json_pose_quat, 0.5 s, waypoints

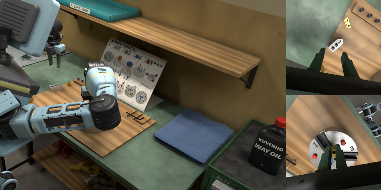R 451 -181 116, 0 -1 -100, -95 30 0, 11. L 463 255 160, 0 0 -100, 47 -88 0, 41. Base. Camera -164 -1168 893, 58 64 -50, 78 -62 11
{"right": {"position": [0.451, -0.181, 0.116], "rotation": [0.003, 0.591, -0.806, 0.001], "gripper": 0.011}, "left": {"position": [0.463, 0.255, 0.160], "rotation": [0.000, -0.970, -0.245, 0.002], "gripper": 0.041}, "base": [0.000, 0.000, 0.000]}

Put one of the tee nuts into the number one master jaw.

{"right": {"position": [0.468, -0.263, 0.106], "rotation": [0.003, 0.695, -0.719, 0.000], "gripper": 0.000}, "left": {"rotation": [0.001, -0.970, -0.244, 0.003]}}
